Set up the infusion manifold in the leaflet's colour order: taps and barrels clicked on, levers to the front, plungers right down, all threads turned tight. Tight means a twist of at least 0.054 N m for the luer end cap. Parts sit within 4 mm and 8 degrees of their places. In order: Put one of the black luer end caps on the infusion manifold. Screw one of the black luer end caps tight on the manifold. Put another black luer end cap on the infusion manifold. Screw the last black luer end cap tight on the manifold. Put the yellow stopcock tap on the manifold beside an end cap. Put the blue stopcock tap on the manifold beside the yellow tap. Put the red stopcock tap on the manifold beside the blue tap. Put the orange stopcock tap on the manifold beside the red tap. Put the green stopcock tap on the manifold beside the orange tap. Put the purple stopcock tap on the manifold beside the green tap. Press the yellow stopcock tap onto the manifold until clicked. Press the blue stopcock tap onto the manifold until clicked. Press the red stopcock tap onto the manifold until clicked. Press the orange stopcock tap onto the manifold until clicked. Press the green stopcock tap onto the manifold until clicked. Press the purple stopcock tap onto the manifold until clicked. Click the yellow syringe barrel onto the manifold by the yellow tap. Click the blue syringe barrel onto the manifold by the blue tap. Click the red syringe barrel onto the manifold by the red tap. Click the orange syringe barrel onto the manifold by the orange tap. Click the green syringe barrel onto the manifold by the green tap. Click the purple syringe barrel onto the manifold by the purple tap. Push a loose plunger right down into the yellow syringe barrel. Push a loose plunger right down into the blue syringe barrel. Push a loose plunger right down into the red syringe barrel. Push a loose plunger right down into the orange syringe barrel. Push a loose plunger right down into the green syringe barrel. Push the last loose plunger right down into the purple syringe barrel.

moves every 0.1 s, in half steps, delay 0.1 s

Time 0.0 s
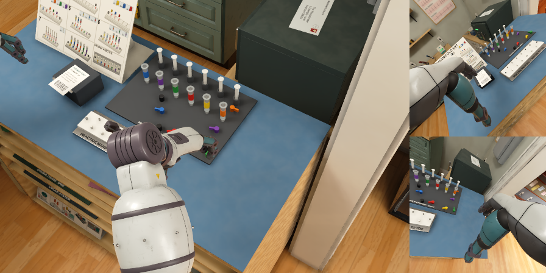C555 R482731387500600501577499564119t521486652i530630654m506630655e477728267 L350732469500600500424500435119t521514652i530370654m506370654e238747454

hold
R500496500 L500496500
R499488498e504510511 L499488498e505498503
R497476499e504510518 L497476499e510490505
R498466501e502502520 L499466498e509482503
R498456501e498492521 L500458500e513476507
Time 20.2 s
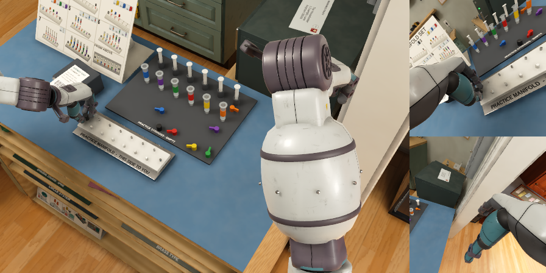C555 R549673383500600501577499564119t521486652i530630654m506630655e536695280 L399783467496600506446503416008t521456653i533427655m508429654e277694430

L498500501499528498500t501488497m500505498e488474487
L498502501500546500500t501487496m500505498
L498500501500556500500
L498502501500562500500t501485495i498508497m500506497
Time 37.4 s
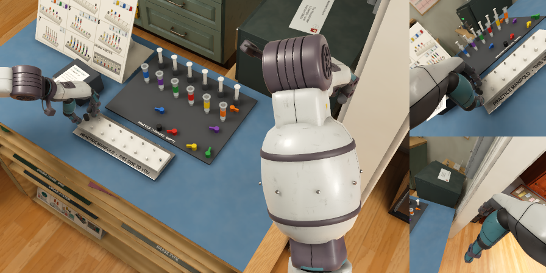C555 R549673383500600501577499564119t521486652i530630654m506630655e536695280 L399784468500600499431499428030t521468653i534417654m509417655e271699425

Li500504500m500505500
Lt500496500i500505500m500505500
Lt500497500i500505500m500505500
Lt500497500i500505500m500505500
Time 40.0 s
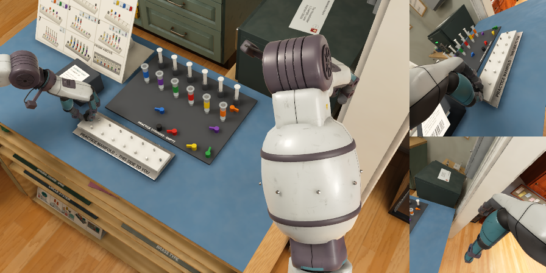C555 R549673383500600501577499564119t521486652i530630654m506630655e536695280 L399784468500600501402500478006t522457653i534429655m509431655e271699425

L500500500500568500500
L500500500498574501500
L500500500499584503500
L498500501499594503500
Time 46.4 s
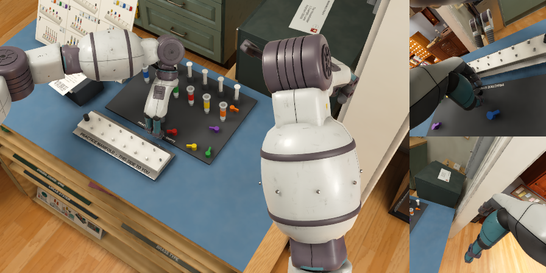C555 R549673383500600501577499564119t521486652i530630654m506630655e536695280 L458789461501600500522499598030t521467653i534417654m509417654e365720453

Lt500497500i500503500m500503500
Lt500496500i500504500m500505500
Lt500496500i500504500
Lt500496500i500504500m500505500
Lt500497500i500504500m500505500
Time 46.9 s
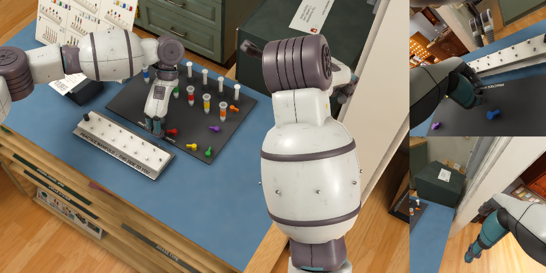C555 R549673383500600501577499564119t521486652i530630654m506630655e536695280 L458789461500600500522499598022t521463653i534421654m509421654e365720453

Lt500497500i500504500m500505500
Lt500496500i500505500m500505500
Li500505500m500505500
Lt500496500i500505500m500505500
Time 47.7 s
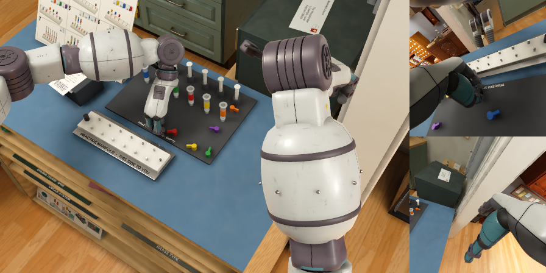C555 R549673383500600501577499564119t521486652i530630654m506630655e536695280 L458789461501600500522499598010t521460653i534428654m509430655e365720453

Lm500504498
Lt501489497i499505498
Li499506498m499505498
hold
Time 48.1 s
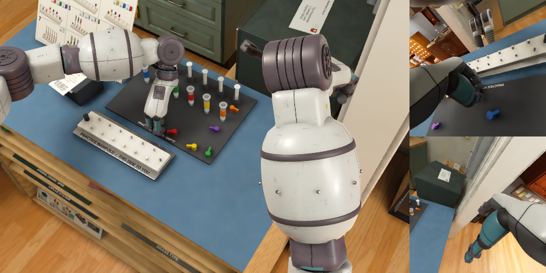C555 R549673383500600501577499564119t521486652i530630654m506630655e536695280 L458789461500600500522499598008t522457653i534428654m509429654e365720453

Lt501489497
hold
Lt501489497i498507498
L500494500t501489497i498508498
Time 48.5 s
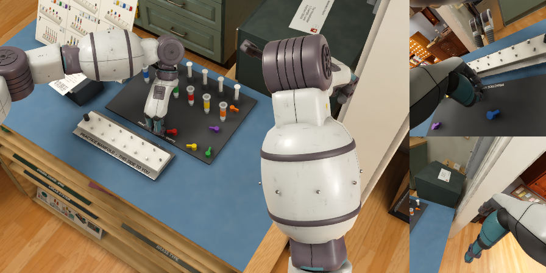C555 R549673383500600501577499564119t521486652i530630654m506630655e536695280 L458789461500600500522499598006t522456652i534428654m508431653e365720453

L500482500
L499472498500492500500e490482503
L500468494500482500500
L501470489500472500500
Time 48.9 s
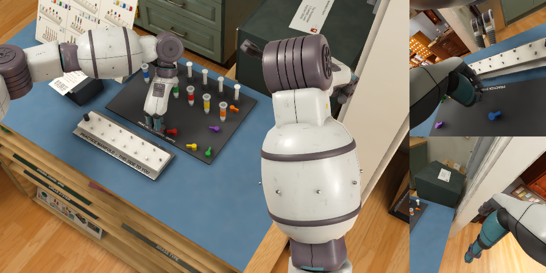C555 R549673383500600501577499564119t521486652i530630654m506630655e536695280 L458785461500600501518499598006t522456653i534428655m508431653e365719453

L501476485498466501500
L500482485498462501500
L501484483499460498500
L501488483499460498500e451490503
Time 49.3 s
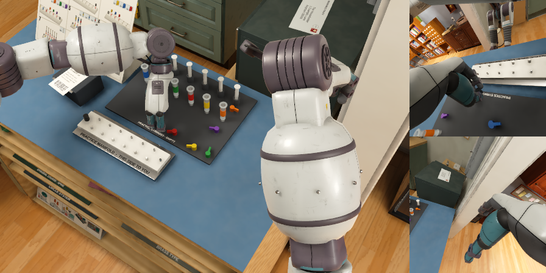C555 R549673383500600501577499564119t521486652i530630654m506630655e536695280 L458780458500600500494500600006t522456653i534428655m508431653e358717454

L501488483499460498500
L501490485498460501500
L501492485499460498500
L501494485499460498500t500489496i498509497
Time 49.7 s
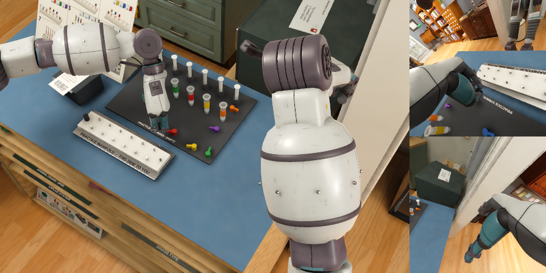C555 R549673383500600501577499564119t521486652i530630654m506630655e536695280 L458778455499600500467499594006t522456653i534427655m508431653e349716455

L499494484499460498500
L501494483499460498500
L501494483499460498500e455490497
L501496483499460498500e457486497
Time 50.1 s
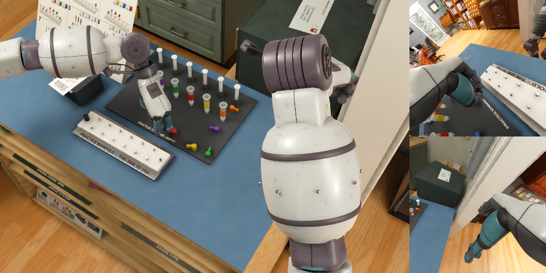C555 R549673383500600501577499564119t521486652i530630654m506630655e536695280 L459777451500600501442499581006t521456652i534428655m508431653e340715454

L501496483499460498500
L499496484500460500500
L499496484500462500500
L501496483499462498500
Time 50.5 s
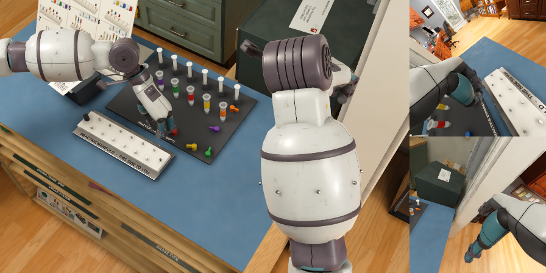C555 R549673383500600501577499564119t521486652i530630654m506630655e536695280 L459776448499600500421499562006t521456652i534428655m508431653e332713453

L503496482499460498500
L501498483499460498500
L501498483500460500500
L501500485500460500500e478486497
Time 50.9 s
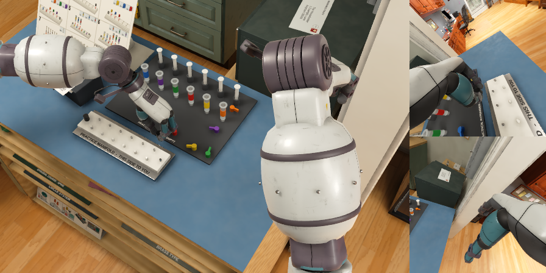C555 R549673383500600501577499564119t521486652i530630654m506630655e536695280 L459776444500600500407500538006t521456652i534428655m508431653e326711452

L501498483500460500500
L501498483499462498500m501503500
L501500483499462498500
L501500483500460500500
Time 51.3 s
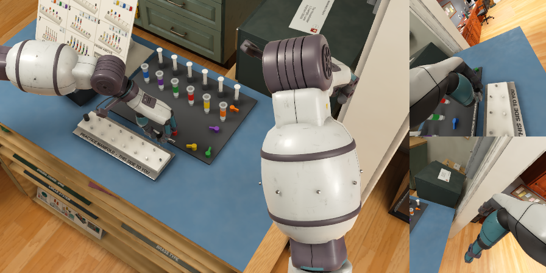C555 R549673383500600501577499564119t521486652i530630654m506630655e536695280 L460775441500600500401500511006t521456652i534428655m509431654e322709452

L501500483500460500500
L503500482500460500500
L501500483500460500500
L503500482502460499500
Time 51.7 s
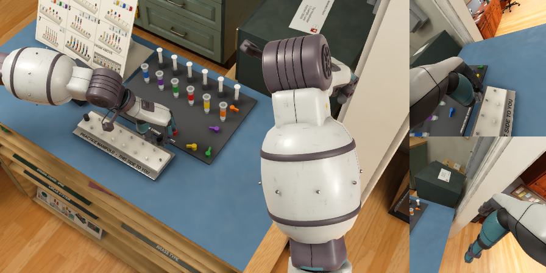C555 R549673383500600501577499564119t521486652i530630654m506630655e536695280 L460775438500600500401500483007t521456652i534428655m509431655e321710451

L501500483502460499500e518500503
L503502482500460500500
L501500483500460500500
L501504483501460502500
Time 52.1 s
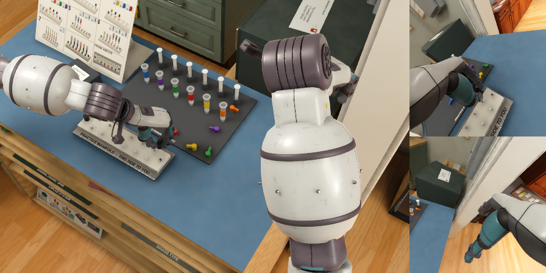C555 R549673383500600501577499564119t521486652i530630654m506630655e536695280 L460775434501600500410500456007t521456652i534428655m509431655e324710452

L503502482501460502500
L503504482501460502500
L503504482500460500500
L501504483500462500500e546506506
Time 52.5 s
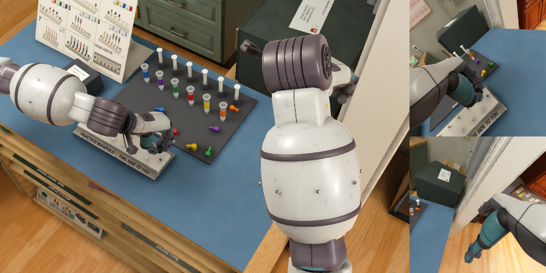C555 R549673383500600501577499564119t521486652i530630654m506630655e536695280 L460776431500600500426500433007t521456652i534428655m509431655e331713453

L501504485501466502500
L502504487501472502500
L501506491501480502500t502489497i498509496m499504498
L500512494501488502500
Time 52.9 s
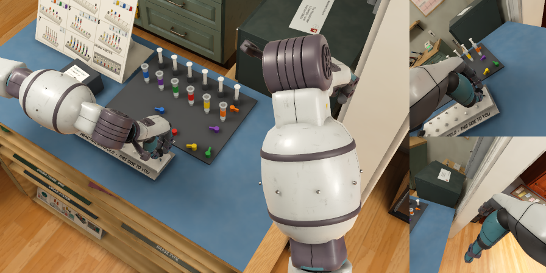C555 R549673383500600501577499564119t521486652i530630654m506630655e536695280 L461777428501600500443500418007t521456652i534428655m509431655e339715454

L499514498
L500514500
L500510500
L499506498
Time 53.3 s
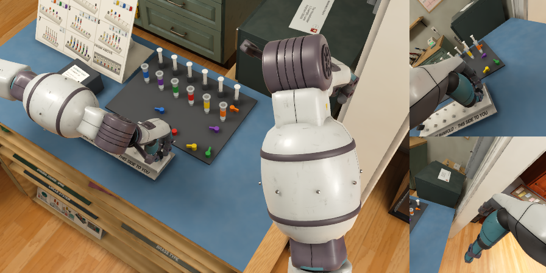C555 R549673383500600501577499564119t521486652i530630654m506630655e536695280 L461779428500600500446500416006t521457652i534428654m508431654e341716454

hold
hold
hold
L500508500
L497514499
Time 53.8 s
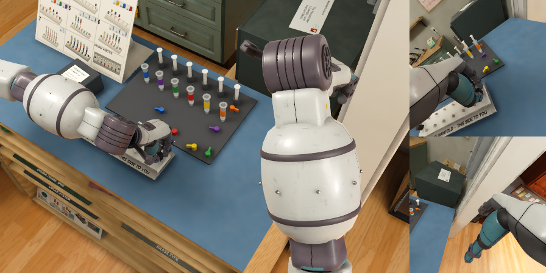C555 R549673383500600501577499564119t521486652i530630654m506630655e536695280 L461780428500600500446500416006t521457652i534428654m508431654e341717454

L497518499
L500514500
L500510500
hold
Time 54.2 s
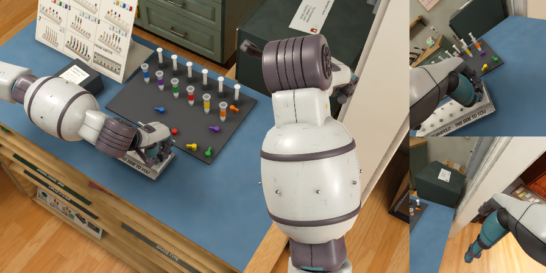C555 R549673383500600501577499564119t521486652i530630654m506630655e536695280 L460783428500600500446500416006t521457652i534428654m508432654e341718454

hold
L500502500500520500500t502485495i498511496m500504498
L500502500500542500500t502484495e455484497
L500500500497570499500
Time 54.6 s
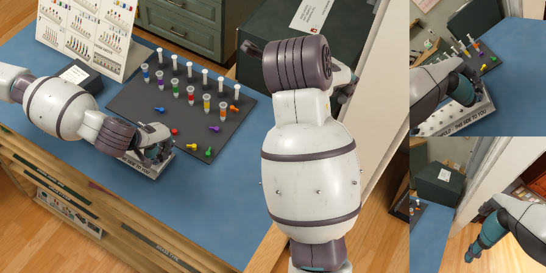C555 R549673383500600501577499564119t521486652i530630654m506630655e536695280 L460783428500600501439500421006t521457652i534429654m508432654e340718454

L500500500497588499500
L498500501499590498500e434474491
L501500502499582498500
L501500502497574499500
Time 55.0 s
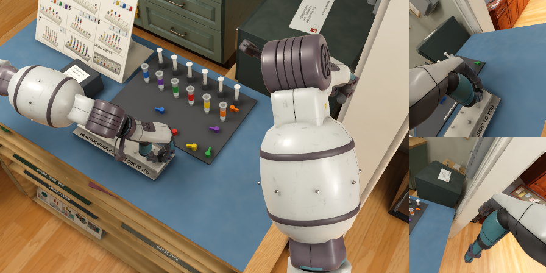C555 R549673383500600501577499564119t521486652i530630654m506630655e536695280 L460783428499600501406500466006t521456652i534428654m508431654e328713452

L501500502497570499500e489478499
L501500502497566499500
L501500502497566499500
L503500501498566501500e523492505
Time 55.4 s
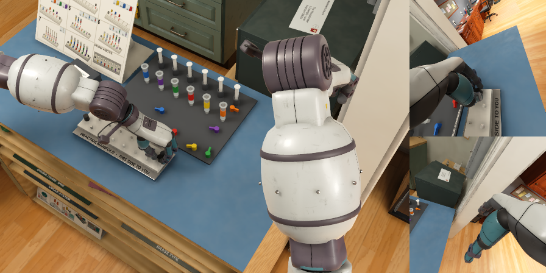C555 R549673383500600501577499564119t521486652i530630654m506630655e536695280 L460783428500600500401500514006t521456652i534429654m508431654e325709452

L502500499500566500500
L502500499500568500500e537518505
L502500499500576500500
L503500501499584503500
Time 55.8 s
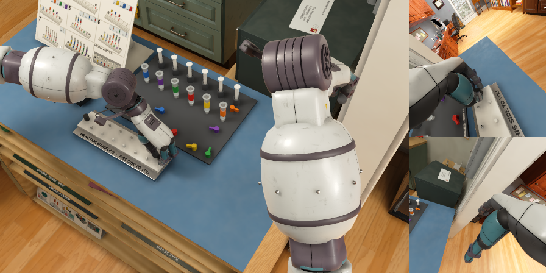C555 R549673383500600501577499564119t521486652i530630654m506630655e536695280 L460783428501600500418500557006t521456652i534429654m508432654e330710453

L502500499501592502500
L502500499501598502500e599514506
L502500499501604502500
L502500499501606504500e615504499
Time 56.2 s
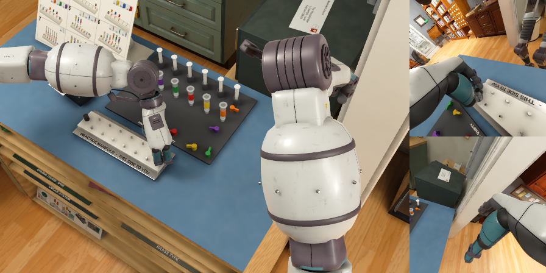C555 R549673383500600501577499564119t521486652i530630654m506630655e536695280 L461783428501600500469501595006t521456652i534428654m508431654e344715454

L502500499501606504500
L501500497503606503500e608494491
L501500497503606501500
L501500497503606503500e590484486
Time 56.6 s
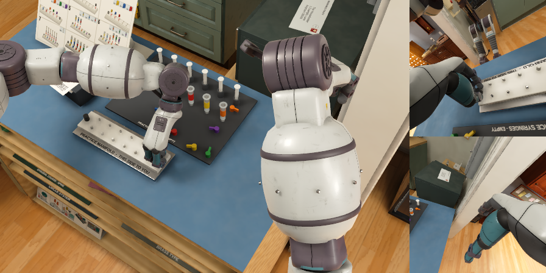C555 R549673383500600501577499564119t521486652i530630654m506630655e536695280 L461783428502600499541500591006t521456652i534429654m508432654e365716454

L501500497505604503500e586448487
L501500497505604503500e582402487
L499500498504594501500e563406486
L500500500503576503500e550426486
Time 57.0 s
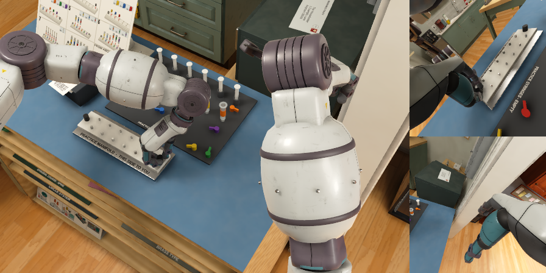C555 R549673383500600501577499564119t521486652i530630654m506630655e536695280 L461783428501600499591500541006t521456652i534428654m508432654e381706451

L500500500503550501500e532452490
L500500500503524501500
hold
hold
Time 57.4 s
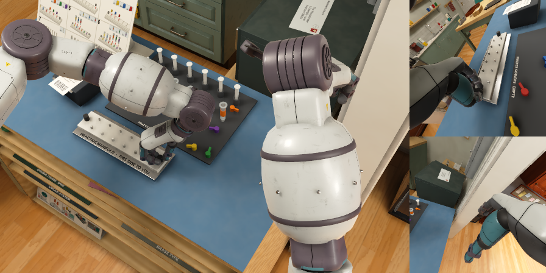C555 R549673383500600501577499564119t521486652i530630654m506630655e536695280 L461783428500600499599500513006t521456652i534428654m508432654e388695449

hold
Lt502488496i498509497m500503499
Lt501496499i499503499m500501500
Lt500501500i500499500m500499500
hold
Lt500501500i500499500m500499500
Lm500499500
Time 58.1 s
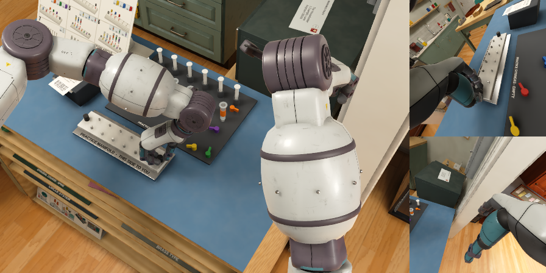C555 R549673383500600501577499564119t521486652i530630654m506630655e536695280 L461783428500600500599500513010t521458653i534426654m508430654e388695449

Lt500503500i500497500m500496500
Lt500508500i500493500m500489500
Lt500509500i499489499m501484500
Lt500506500i499493500m501488500
Li500497500m501495500
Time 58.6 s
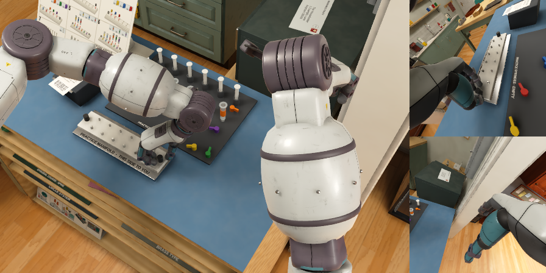C555 R549673383500600501577499564119t521486652i530630654m506630655e536695280 L461783428500600500599500513027t521466653i534418654m509418654e388695449

Lm500501501
hold
hold
L498500501500496500500
L498500501500478500500
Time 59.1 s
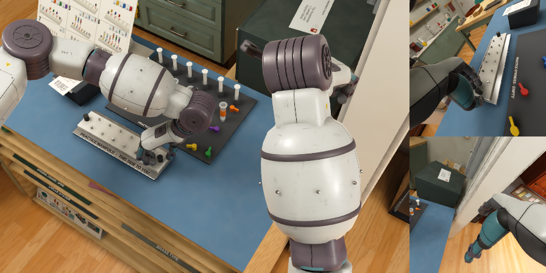C555 R549673383500600501577499564119t521486652i530630654m506630655e536695280 L461783428500600500599500513030t521467653i534417654m509417655e388695449

L501500502500456500500e487506504
L501502502500428500500
L501500502500406500500e454510513
L497500503500394500500
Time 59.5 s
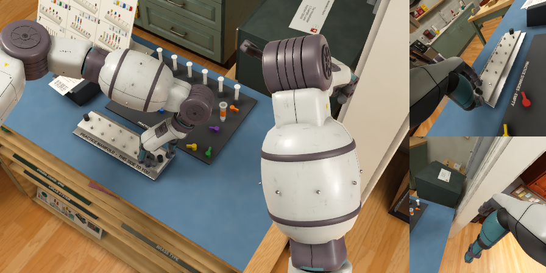C555 R549673383500600501577499564119t521486652i530630654m506630655e536695280 L462783428500600500592500540030t521467653i534417654m509417655e385697450

L499498503499390498500e422510519
L496500501497390499500
L497498503497390499500e400504517
L497498503497390499500
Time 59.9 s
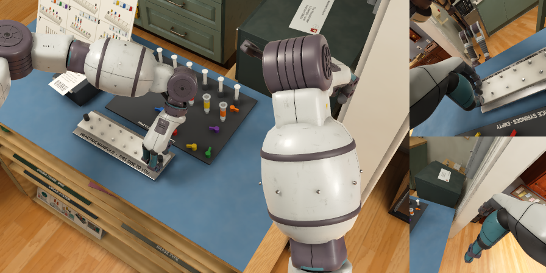C555 R549673383500600501577499564119t521486652i530630654m506630655e536695280 L461784428499600501539499592030t521467653i534417654m509417655e371699454

L498498501499390496500e387496509
L498498501499392496500
L498498501499394496500e388484498
L497500499499404496500
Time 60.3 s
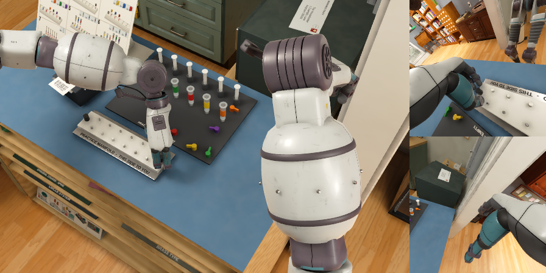C555 R549673383500600501577499564119t521486652i530630654m506630655e536695280 L461783428499600501465499594030t521467653i534417654m509417655e350698455

L499498498501416496500
L499498498501426497500e445470492
L499498498501434497500
L499498498501440497500
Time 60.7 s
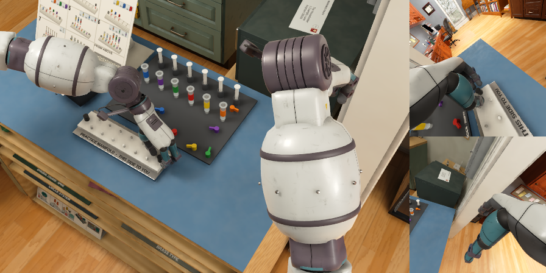C555 R549673383500600501577499564119t521486652i530630654m506630655e536695280 L461784428499600500417499556030t521467653i534417654m509417655e336694454

L497502497499446498500
L499500498499446498500e478506497
L499500498501446497500e474534498
L499502498502442499500e475554500
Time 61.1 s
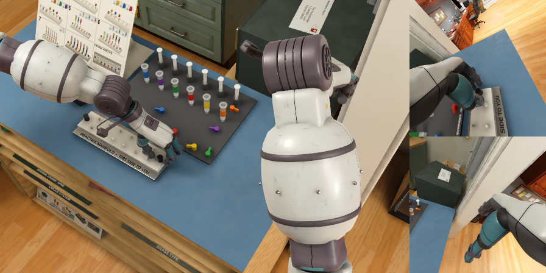C555 R549673383500600501577499564119t521486652i530630654m506630655e536695280 L461783428499600500402499520030t521467653i534417654m509417655e331690453

L499498498502442499500e483562499
L500498500502438499500
L502500499502430499500
L504500499502422499500
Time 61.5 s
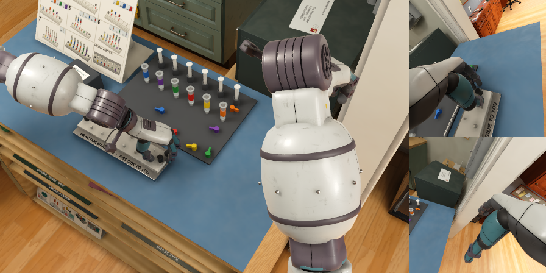C555 R549673383500600501577499564119t521486652i530630654m506630655e536695280 L460783428499600499402499479030t521467653i534417654m509417655e328701453

L503500497502412499500
L501500497503402501500
L501500497503408501500e595520508
L501500497503426501500t500501501m500501500
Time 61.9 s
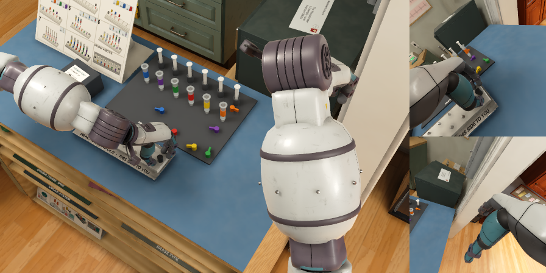C555 R549673383500600501577499564119t521486652i530630654m506630655e536695280 L461783428501600499432500427030t521467653i534417654m509417655e338706455

L500498500503456501500t500497501i500503501m500504500
L497502499503482503500t500496501m500505500
Lt500494500i500505500m500505500
Lt500494500i500507500m500505500
